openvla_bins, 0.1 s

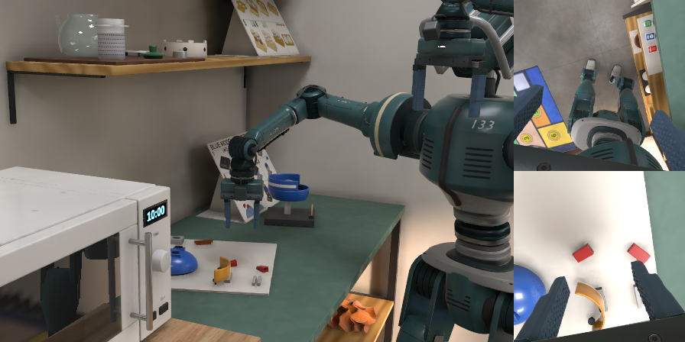R -41 143 1655, -2 97 23, 99 4 -10, 64. L 339 -115 1099, -2 98 21, -60 -18 78, 110. Base. Camera 619, 2 -98 -21

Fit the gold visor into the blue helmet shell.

123 134 116 128 128 128 148 128 128 128 128 128 128 255 128 128 128
